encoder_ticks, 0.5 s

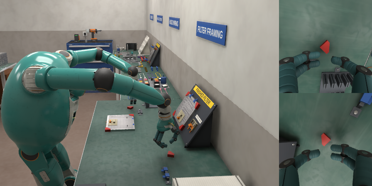R joints 99 50 -110 64 -67 54 2, 616 -255 54, 13 6 -99, -89 -43 -14, 23, tips 0 -21 129, 12 20 130, -12 19 130. L joints 75 75 -78 96 -97 77 134, 468 378 49, -2 14 -99, -7 99 14, 24, tips 0 21 130, 12 -20 131, -12 -20 130. Torso joints 474. Base. Camera 410 -1377 676, 6 95 -30, 100 -6 0
3175,2612,798,2776,1291,2667,2070,23,0,-21,129,12,20,130,-12,19,130,2903,2896,1160,3138,948,2925,3569,24,0,21,130,12,-20,131,-12,-20,130,474,0,0,2048

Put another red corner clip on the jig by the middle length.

3124,2580,812,2698,1299,2651,2026,23,0,-21,129,12,19,130,-12,19,130,2903,2897,1160,3138,948,2924,3569,24,0,21,130,12,-20,131,-12,-20,131,474,0,0,2048
